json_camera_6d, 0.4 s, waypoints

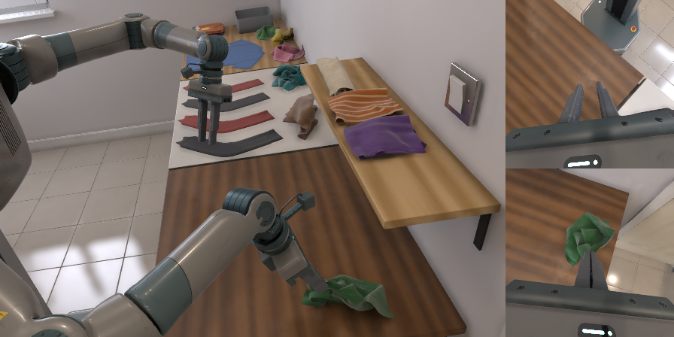R 132 230 819, 53 63 57, 25 52 -81, 2. L -135 -87 1215, -9 94 32, -81 -26 53, 30. Base. Camera 1528, -11 -82 -56
{"right": {"position": [0.132, 0.230, 0.819], "rotation": [0.806, -0.580, -0.119, 0.255, 0.521, -0.815], "gripper": 0.002}, "left": {"position": [-0.135, -0.087, 1.215], "rotation": [-0.586, 0.209, -0.783, -0.805, -0.259, 0.533], "gripper": 0.030}, "base": [0.000, 0.000, 0.000]}

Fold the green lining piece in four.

{"right": {"position": [0.089, 0.181, 0.811], "rotation": [0.791, -0.611, 0.001, 0.375, 0.485, -0.790], "gripper": 0.000}, "left": {"position": [-0.120, -0.079, 1.204], "rotation": [-0.456, 0.106, -0.883, -0.884, -0.170, 0.436], "gripper": 0.030}, "base": [0.000, 0.000, 0.000]}
